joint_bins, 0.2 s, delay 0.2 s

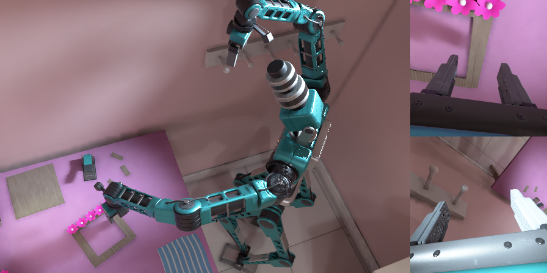R joints 157 12 -114 62 151 -115 50, 348 -76 602, 0 0 -100, 0 100 0, 94. L joints 94 47 -125 57 -68 66 -22, 539 437 75, -1 0 -100, -43 -90 1, 62. Torso joints 177. Camera 143 920 1747, 12 -49 -86, -91 -41 10

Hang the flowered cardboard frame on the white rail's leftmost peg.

130 127 125 127 130 128 126 255 121 125 129 122 129 123 127 168 128
